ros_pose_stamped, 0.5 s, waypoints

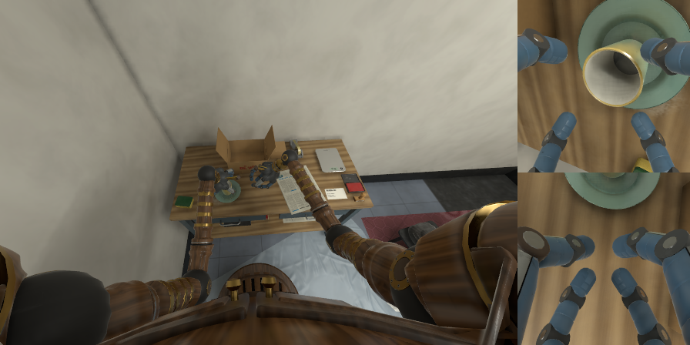R 654 -25 115, 4 61 -79, 83 -46 -31, 32, tips 0 -26 179, 26 0 179, 0 26 179, -26 0 179. L 657 163 117, 40 -9 -91, -66 -72 -22, 99, tips 0 60 179, 59 0 179, 0 -59 178, -59 0 178. Camera 108 -5 995, 57 -4 -82, -7 -100 0
right_pose: {position: {x: 0.6540, y: -0.0246, z: 0.1148}, orientation: {x: -0.837, y: -0.443, z: -0.169, w: 0.272}}
right_gripper: {position: 0.0323}
right_thumb: {thumb_x: 0.0000, thumb_y: -0.0261, thumb_z: 0.1786}
right_index: {index_x: 0.0258, index_y: 0.0000, index_z: 0.1790}
right_middle: {middle_x: 0.0000, middle_y: 0.0258, middle_z: 0.1790}
right_ring: {ring_x: -0.0258, ring_y: 0.0000, ring_z: 0.1790}
left_pose: {position: {x: 0.6571, y: 0.1628, z: 0.1166}, orientation: {x: -0.904, y: 0.375, z: -0.204, w: 0.036}}
left_gripper: {position: 0.0995}
left_thumb: {thumb_x: 0.0000, thumb_y: 0.0598, thumb_z: 0.1785}
left_index: {index_x: 0.0590, index_y: -0.0003, index_z: 0.1788}
left_middle: {middle_x: 0.0000, middle_y: -0.0592, middle_z: 0.1784}
left_ring: {ring_x: -0.0591, ring_y: 0.0000, ring_z: 0.1784}

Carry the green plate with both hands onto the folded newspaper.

right_pose: {position: {x: 0.6575, y: 0.0169, z: 0.0934}, orientation: {x: -0.853, y: -0.403, z: -0.166, w: 0.289}}
right_gripper: {position: 0.0327}
right_thumb: {thumb_x: 0.0000, thumb_y: -0.0261, thumb_z: 0.1791}
right_index: {index_x: 0.0262, index_y: 0.0000, index_z: 0.1792}
right_middle: {middle_x: 0.0000, middle_y: 0.0262, middle_z: 0.1792}
right_ring: {ring_x: -0.0262, ring_y: 0.0000, ring_z: 0.1792}
left_pose: {position: {x: 0.6577, y: 0.2196, z: 0.1230}, orientation: {x: -0.900, y: 0.377, z: -0.182, w: -0.121}}
left_gripper: {position: 0.0743}
left_thumb: {thumb_x: 0.0000, thumb_y: 0.0461, thumb_z: 0.1786}
left_index: {index_x: 0.0441, index_y: -0.0003, index_z: 0.1788}
left_middle: {middle_x: 0.0000, middle_y: -0.0460, middle_z: 0.1784}
left_ring: {ring_x: -0.0458, ring_y: 0.0000, ring_z: 0.1784}
